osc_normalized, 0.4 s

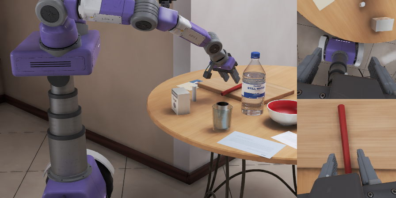R 702 -10 790, 45 44 -78, 74 -68 5, 42. L 430 -3 1036, 0 0 -100, 0 -100 0, 94. Camera 357 -1879 1388, 0 94 -34, 100 -1 -2

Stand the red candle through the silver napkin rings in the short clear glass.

[0.040, 0.053, -0.050, 0.138, -0.048, -0.046, 0.11, 0.000, 0.000, 0.000, 0.000, 0.000, 0.000, -1.00]
